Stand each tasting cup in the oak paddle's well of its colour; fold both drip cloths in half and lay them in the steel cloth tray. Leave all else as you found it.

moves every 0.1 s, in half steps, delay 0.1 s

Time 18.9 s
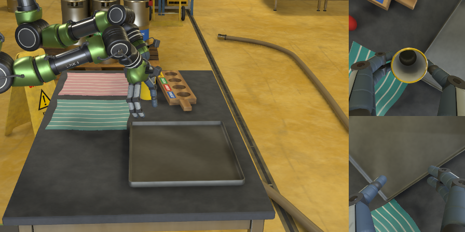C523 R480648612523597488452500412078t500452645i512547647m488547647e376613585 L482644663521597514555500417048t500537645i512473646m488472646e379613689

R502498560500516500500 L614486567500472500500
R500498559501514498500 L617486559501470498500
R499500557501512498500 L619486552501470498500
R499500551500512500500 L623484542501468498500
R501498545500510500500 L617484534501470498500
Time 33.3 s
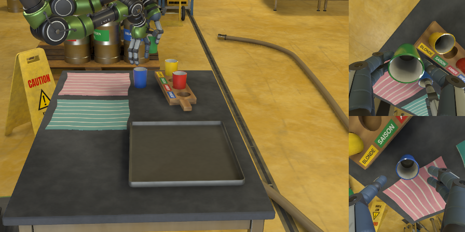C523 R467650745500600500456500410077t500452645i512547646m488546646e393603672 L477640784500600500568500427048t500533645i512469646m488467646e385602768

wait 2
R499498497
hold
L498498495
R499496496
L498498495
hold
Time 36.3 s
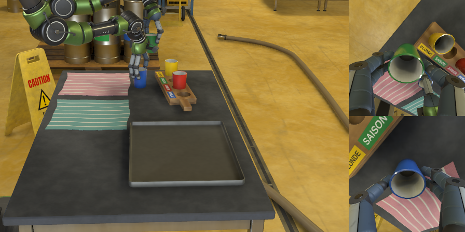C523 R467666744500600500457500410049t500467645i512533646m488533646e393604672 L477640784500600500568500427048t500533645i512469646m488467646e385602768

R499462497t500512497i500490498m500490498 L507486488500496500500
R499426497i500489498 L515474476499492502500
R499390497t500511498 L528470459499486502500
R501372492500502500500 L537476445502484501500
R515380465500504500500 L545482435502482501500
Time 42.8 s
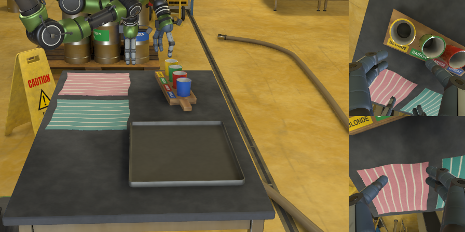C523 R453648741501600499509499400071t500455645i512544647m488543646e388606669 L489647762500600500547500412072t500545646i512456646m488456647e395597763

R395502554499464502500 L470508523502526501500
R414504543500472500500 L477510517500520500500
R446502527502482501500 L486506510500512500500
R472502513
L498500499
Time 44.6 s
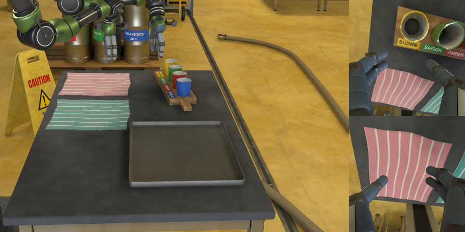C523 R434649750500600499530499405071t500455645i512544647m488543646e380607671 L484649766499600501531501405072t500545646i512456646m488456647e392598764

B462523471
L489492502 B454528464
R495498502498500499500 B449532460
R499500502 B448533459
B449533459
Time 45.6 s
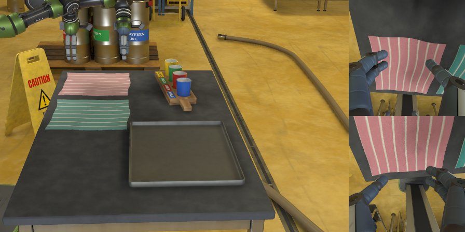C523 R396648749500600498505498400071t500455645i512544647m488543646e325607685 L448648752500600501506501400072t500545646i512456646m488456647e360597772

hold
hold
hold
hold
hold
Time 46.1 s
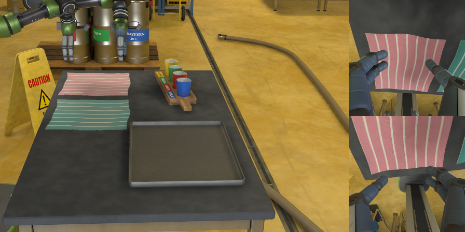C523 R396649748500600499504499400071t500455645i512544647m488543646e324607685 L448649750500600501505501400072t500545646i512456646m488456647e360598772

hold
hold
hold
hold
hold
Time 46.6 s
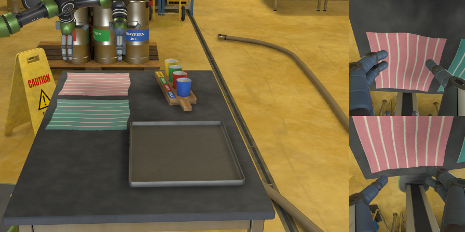C523 R395648749500600498504498400071t500455645i512544647m488543646e324607685 L446648751500600501505501400072t500545646i512456646m488456647e359598773

hold
hold
R498528499t500504500i500496500m500497500 L500528500t500496500i500504500m500504500
R501560498500498500500t500506500m500496500 L504560501t500494500
R501594496t500503500i500497500m500497500 L506592502t500497500i500503500m500503500
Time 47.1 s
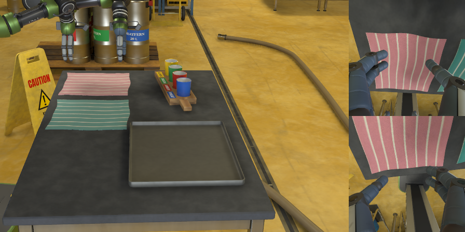C523 R395651749500600498504498400068t500457645i512542647m488542646e324607685 L447651751500600501505501400068t500543646i512458647m488458647e360597773

R501606496t500507500i500495500m500495500 L506606502t500493500i500505500m500505500
R499604497t500500501i500499500m500499500 L502602501t500501500i500501500m500501500
R499588497 L500586500501498498500
R498566499i500502500 L498564499t500503500i500498500
R498544499m500501500 L496544499m500499500
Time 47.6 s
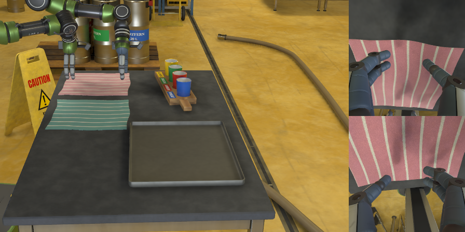C523 R395671748499600498505498400062t500460646i512539647m488539646e324607685 L448671751500600501505501400063t500541646i512461647m488461647e363595773

R496524499501500498500i500501500 L496524499i500499500
R497510497
hold
hold
R498498499
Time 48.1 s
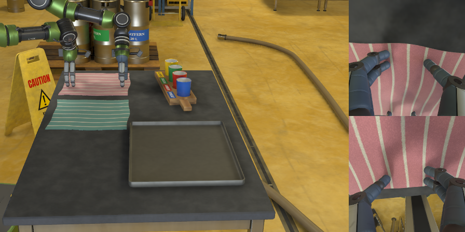C523 R395676748500600498505498400063t500459646i512540647m488540646e324607685 L448676751500600501505501400064t500541646i512460647m488461647e364594773

hold
hold
hold
L499498497
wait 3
R498502499 L497500497
L496502499
R498502499
hold
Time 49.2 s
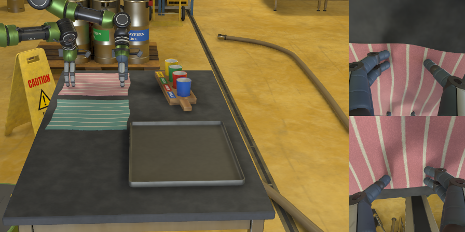C523 R395676748500600499505499400063t500460646i512540647m488540646e324607685 L448676751500600501505501400064t500541646i512460646m488460647e364594772

L498500499
Rt500499499
hold
Lm500499500
R498502499t500505500i500495500m500495500 L498502499t500495500i500505500m500505500
R499504497 L498504499502500501500
hold
R499506497t500505500i500495500m500495500 L496504499t500495500i500505500m500505500
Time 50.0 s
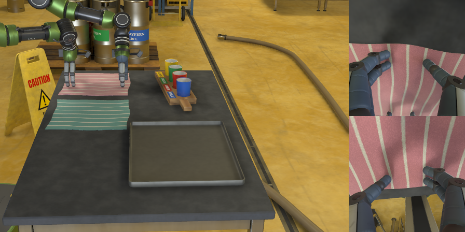C523 R395676748500600498505498400059t500462645i512537647m488539646e324607685 L448676751500600502505502400059t500539646i512462647m488464647e365593772

R498506499i500495500 Li500505500m500505500
Rt500505500 Lt500495500i500505500m500505500
Ri500495500m500495500 Lt500495500i500505500m500505500
Rt500505500i500495500 Li500505500m500505500
Ri500495500 Lt500495500i500505500m500505500
Rt500500501m500500501 Lt500500499i500505500m500505500
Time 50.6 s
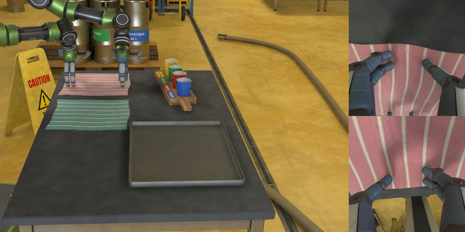C523 R395676748500600498505498400055t500464645i512536647m488538646e324607685 L448676751500600502505502400052t500537646i512467647m488470647e365593772

Rt500499500 Li500505500m500506500
Ri500495500 Li500505500
Ri500494500 Lt500500501i500505500m500506500
Lt500500501i500505500m500506500
Li500505500
Ri500494500 Li500506500m500502499
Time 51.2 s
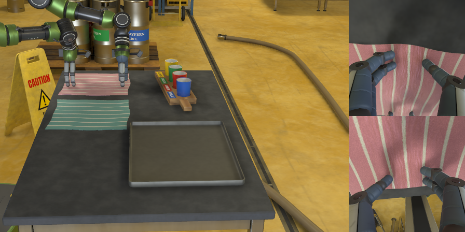C523 R395676748500600498505498400054t500464645i512533647m488538647e324607685 L448676751500600503505503400049t500537646i512471647m488473647e365593772

Li500506500
Rt500504500i500496499m500497500 Li500506500
Rt500513497i500489497m500490498 Lt500496499i500504499m500504499
Rt500522495i500482496m500483497 Lt500487498i500511497m500510498
Rt500523494i500483496m500479496 Lt500478495i500518495m500515496
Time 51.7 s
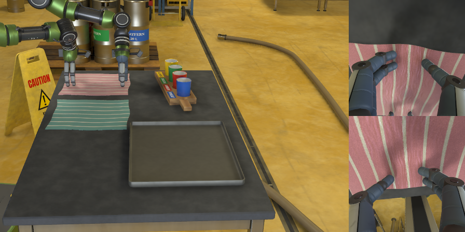C523 R395676748500600498505498400037t500475643i512523645m488536646e324607685 L448676751500600503506503400041t500533645i512473647m488478646e365594772

Rt500517495i500486496m500477496 Lt500478494i500521494m500516495
Rt500511497i500488497m500479496 Lt500481494i500518495m500514496
R497500501t500508498i500490498m500485497 Lt500487496i500513497m500512497
R497496501t500507499i500492499m500489498 Li500510498
Rt500507499i500492499m500492499 L498496499t500491497i500511497m500508498
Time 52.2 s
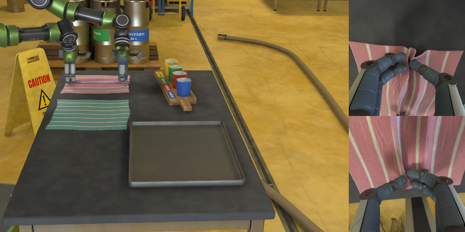C523 R396677748500600498505498400000t500493639i512508642m488512642e324607685 L448677751500600502505502400002t500512640i512491643m488496641e365594772

Rt500508498i500491498m500492499 Lt500491497i500512496m500507498
Rt500509497i500490497m500492498 Lt500490497m500507498
Rt500510496i500489496m500491497 Li500511496m500508498
Rt500511496m500490497 Lt500490497
Lt500489496i500512496m500509497
Rt500511495i500489495 Li500513495
Rt500512494i500488495m500489496 Lt500488495m500510496
Li500513494
Li500514494m500511495
Ri500488495 Lt500487494
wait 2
R497486497i500488494 L499484497
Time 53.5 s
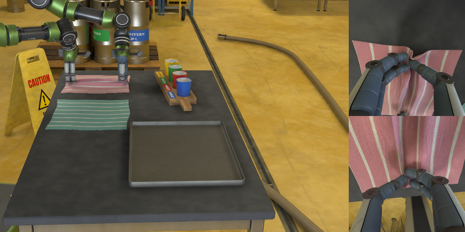C523 R395676748500600499505499400000t500494641i512506644m488510644e324607685 L448676751500600502505502400000t500511642i512494645m488498643e365594772

R497466497 L499464497
R499440497t500512494i500488494m500490496 L499438497
R498418499 L498418499
R496396501 L498396499
R494382500 L496382499
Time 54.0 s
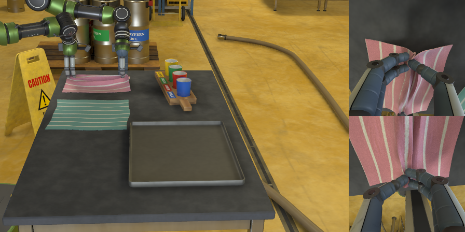C523 R396666748500600499505499400000t500494641i512506644m488508644e323608684 L448666751500600502505502400000t500511641i512496644m488499643e361596772

R495374496 L499372497500498500500
R498374487498500499500 L503374492498494499500
R509388458496502501500 L510388472496486501500
R517410430494504500500 L518408445494480500500
R525442401492504499500 L526438418493478502500
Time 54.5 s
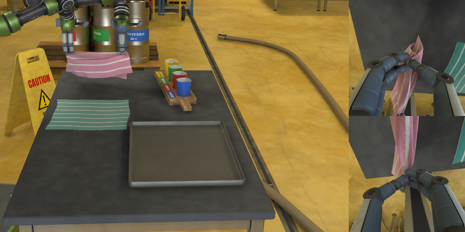C523 R396641745501600498505497400000t500494641i512506644m488508644e325607684 L449641749500600500510500401000t500511641i512496644m488499643e362596771

R532468384492504497500 L532464401494476500500
R533488374492504497500 L534486393494476500500i500512494
R536496372492504499500 L535494391492476499500
R534500372492506499500 L533496391492476499500
R536500372492506499500 L533496393490476498500
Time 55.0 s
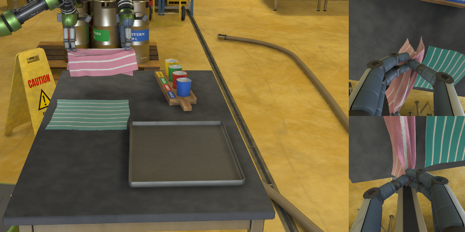C523 R404635720502600493501492400000t500495641i512505644m488508644e326608677 L456636728500600496527496404000t500511641i512496644m488498643e367590763

R535500374492504497500 L533498393492474497500
R534500376492504497500i500488495 L532498395492476497500
R532500384492504497500 L529498402492478497500
R527500395494504500500 L527496414492480497500
R523500413494504500500 L521498429494482498500
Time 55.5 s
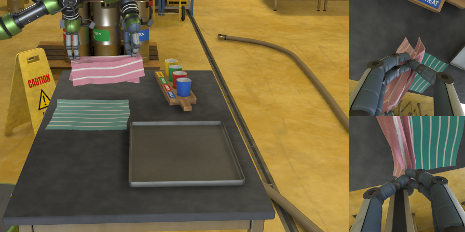C523 R411635694503599488498488401000t500495641i512505644m488508644e329607671 L463636705501600490543491410000t500511641i512496644m488498643e373583753

R518500434i500488494 L516498444494486498500
R511500459 L510498467
hold
R499500496498500499500m500490496
hold
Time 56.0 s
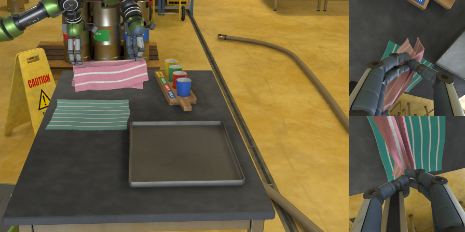C523 R415635683503599486497486401000t500495641i512505644m488508644e331607668 L466636696503599488550488414000t500511641i512497644m488498644e375579749

hold
Rt500512494
hold
hold
B502499499
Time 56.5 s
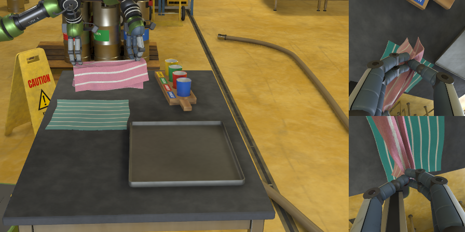C523 R415635683504599485497486401000t500494641i512505644m488508644e331607668 L466635696503599487550488414000t500511641i512497644m488498644e375579749

B508496498
R497502501 B515491496
B522487493
B528484491
B534480489
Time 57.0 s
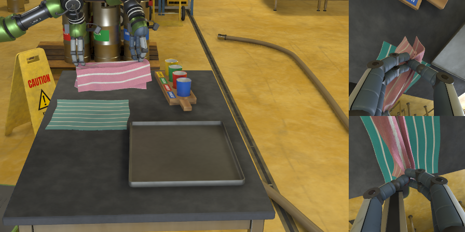C523 R420635676504599485495485401000t500494641i512505644m488508644e338607661 L472635688503599487548487413000t500511641i512496644m488498644e384578741

B539477487
B543475486
B547473485
B549471484
B551469483
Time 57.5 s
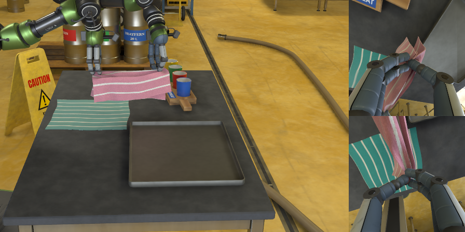C523 R439635653503599485490485402000t500494641i512505644m488508644e357607641 L491635662502599487544487411000t500511641i512496644m488498644e407579718

B552469483
B552469484
B550470484
B548472484
B545474485
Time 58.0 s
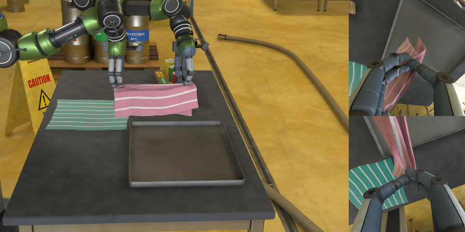C523 R460635622502599485484486402000t500494641i512505644m488508644e377607617 L513636628501599487538488408000t500511641i512496644m488498644e431579691

B542476487
B537478488
B531482490
B525485492
B519489494
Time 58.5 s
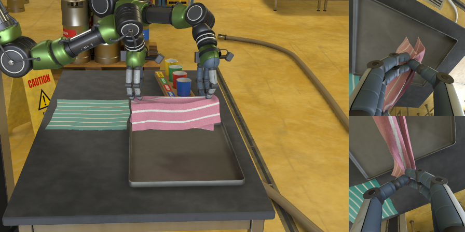C523 R475635600501599485479486403000t500495641i512505644m488508644e389607600 L528636603501599487534488407000t500511641i512496644m488498644e447579671

B512493496
hold
hold
hold
hold
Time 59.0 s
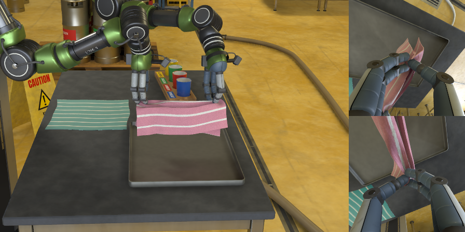C523 R477635595501599485478486403000t500495641i512505644m488508644e391607597 L530635599501599487533488406000t500511641i512496644m488498644e449579668

hold
hold
hold
hold
hold
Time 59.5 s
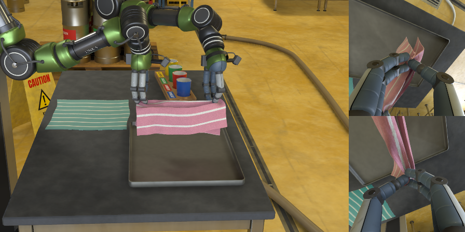C523 R477635595501599485478486403000t500495641i512505644m488508644e392607597 L530636598500599487533488406000t500511641i512496644m488498644e450579668

R497498503 L497496503
hold
hold
hold
hold
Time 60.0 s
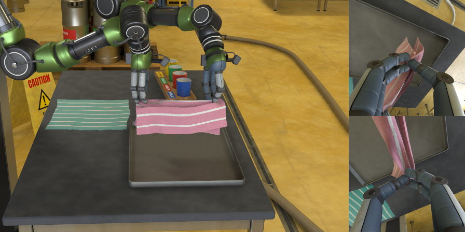C523 R477635595501599485478485403000t500495641i512505644m488508644e392607597 L530635598501599487533488406000t500511641i512496644m488498644e450579668

R506524513496500499500 L507522515496500499500
R513548524492500499500 L515548529492500499500
R515568542489500500500 L517568547489500500500
R511574553487498500500 L514572560487498500500
R503574563487498500500 L507570569488498498500
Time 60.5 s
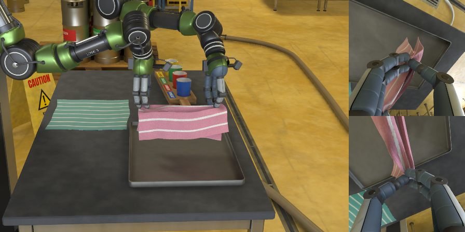C523 R479643599501598481478481404000t500495641i512505644m488508644e391607599 L532643602500599483533484407000t500511641i512496644m488498644e451580672

R496570569488498498500 L499566574488498498500
R492568574488500498500 L495562577488500498500
R490566573488500498500 L493562578488500498500
R490566573487500500500 L493562578488500498500
R490566573487498500500 L493564578487498500500
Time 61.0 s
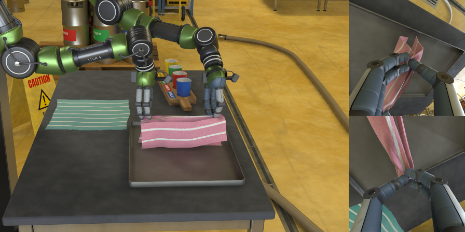C523 R479657613502596472479473406000t500494641i512505644m488508644e389608605 L532657617501597474534475409000t500511641i512496644m488498644e447588682

R492566574488498498500 L495562579485498499500
R490566573488500498500 L494562576486498497500
R490562569490500498500 L493556572488500498500
R491554560490500498500 L494550564490500498500
R491536542 L497532544
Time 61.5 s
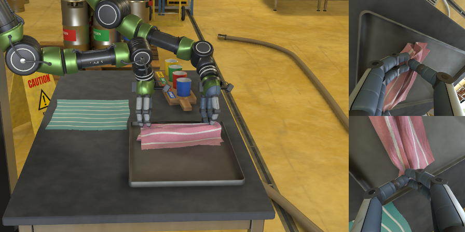C523 R478670627502593463479465409000t500494641i512505644m488507644e390607611 L531670632502594466534467412000t500511641i512496644m488498644e447591690

hold
hold
hold
R496502501
hold
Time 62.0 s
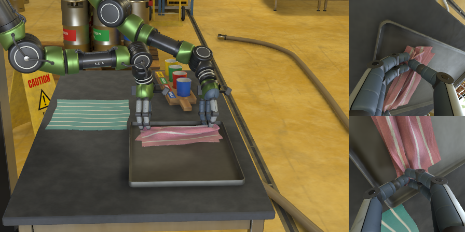C523 R478673631503592461479463410000t500495641i512505644m488507644e390607612 L531674636502593464534465413000t500511641i512496644m488498644e448591691

R497492497 L499488497
R498476489 L497472490
R497452478 L499448478
R499432468 L499426468
R500416460 L499410461
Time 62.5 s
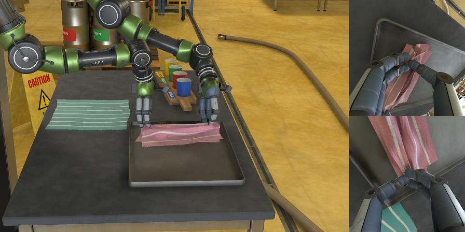C523 R478668629503592462479463410000t500495641i512505644m488507644e389607611 L531669633502593464534465413000t500511641i512496644m488498644e445593691

R501406456 L499402457
R501404451 L499400451
R501406443 L501402445
R503414433 L502410435
R503426420 L503422422
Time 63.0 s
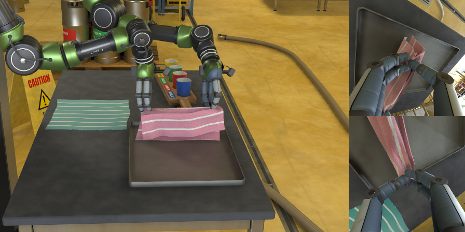C523 R479649619503592462479463409000t500495641i512505644m488507644e390607608 L531649623502593464534465413000t500511641i512496644m488498644e443593687

R505442410 L503440410
R505460400 L504456401
R505476398 L505474398
R505488398 L505486400
R505494410 L505494410
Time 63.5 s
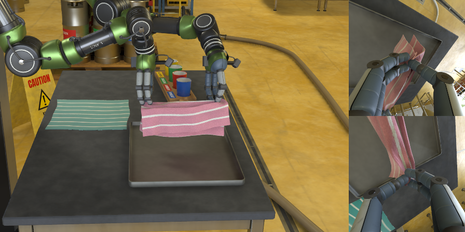C523 R480639599503592462479463409000t500495641i512505644m488507644e393607602 L533639603502593464534465413000t500511641i512496644m488498644e449584676

R502498429 L502496429
R501498451 L500496453
L498496476
hold
hold
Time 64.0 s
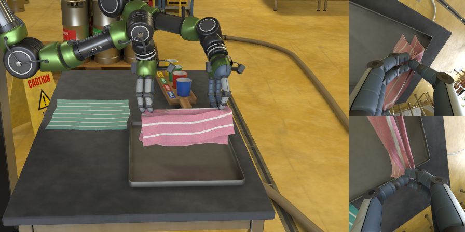C523 R481639586503592462479463409000t500495641i512505644m488507644e393606598 L534639591502593464534465413000t500511641i512496644m488498644e452577669

hold
hold
hold
hold
hold
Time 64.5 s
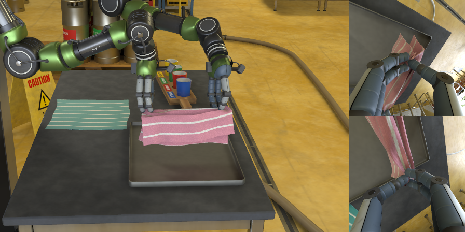C523 R481639586503592462479463410000t500495641i512505644m488507644e393606598 L534639591502593464534465413000t500511641i512496644m488498644e452577669

hold
hold
hold
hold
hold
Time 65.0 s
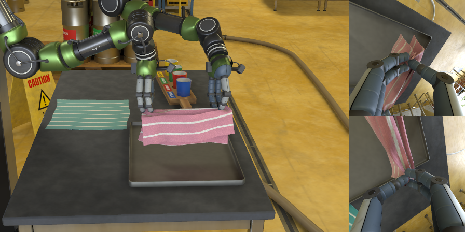C523 R481639586503592462479463410000t500495641i512505644m488507644e393606598 L534639591502593464534465413000t500511641i512496644m488498644e452577669

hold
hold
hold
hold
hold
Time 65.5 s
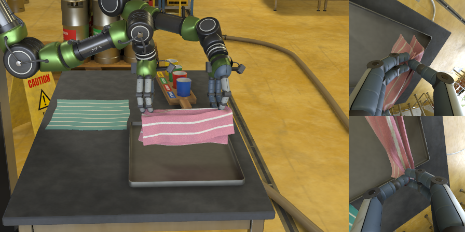C523 R481639586503592462479463410000t500495641i512505644m488507644e393606598 L534639591502593464534465413000t500511641i512496644m488498644e452577669

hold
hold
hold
R496524511 L498522512
R496550524 L497548525
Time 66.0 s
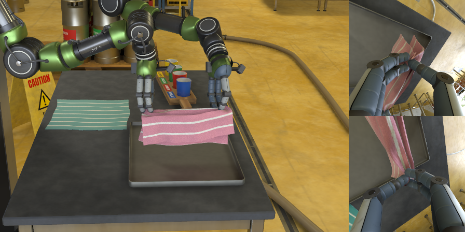C523 R481640587503592462479463410000t500495641i512505644m488507644e393606598 L534640591502593464534465413000t500511641i512496644m488498644e453577669

R495570538 L496568539
R495572549 L494572551
R493570559 L493568559
R491566565 L491564567
R489562571 L490558573
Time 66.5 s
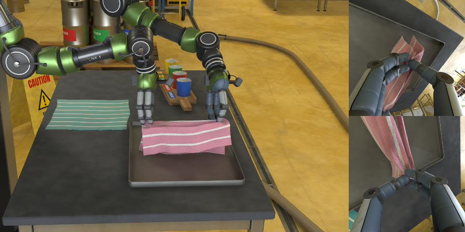C523 R481654597502592461479463410000t500495641i512505644m488507644e390608602 L533655601502593464534465413000t500511641i512496644m488498644e453579674

R490556575 L491552578
R490550579 L492548580
R491546584 L492544582
R490544586 L491540584
R490542586 L490538586
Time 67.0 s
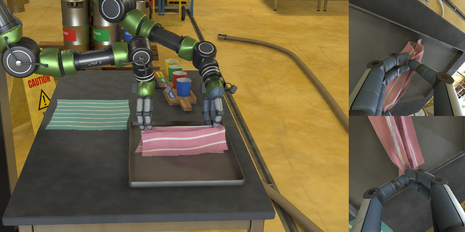C523 R480665613502592461479463410000t500495641i512505644m488507644e388608606 L532666618502593464534465413000t500511641i512496644m488498644e450586682

R489538588 L490534586
R489534588 L490532586
R489528583 L492528582
R490524573 L493522572
R493516549 L496512547
